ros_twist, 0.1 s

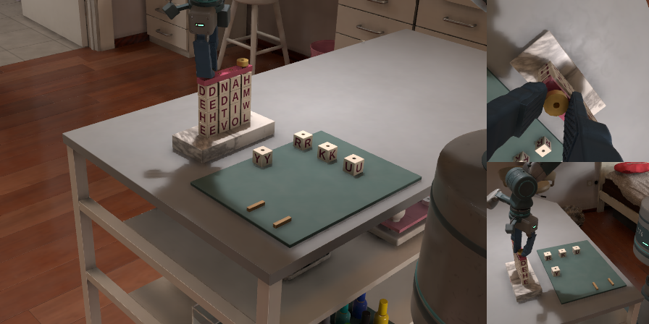R 730 80 186, 13 -13 -98, 68 -71 19, 24. Base. Camera -387 827 679, 70 -53 -47, -59 -81 2

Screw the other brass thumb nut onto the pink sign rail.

twist: {linear: {x: -0.010, y: -0.004, z: -0.001}, angular: {x: -0.03, y: -0.03, z: -0.58}}
gripper: {position: 0.034}
cmd_vel: {linear: {x: 0.000, y: 0.000}, angular: {z: 0.00}}
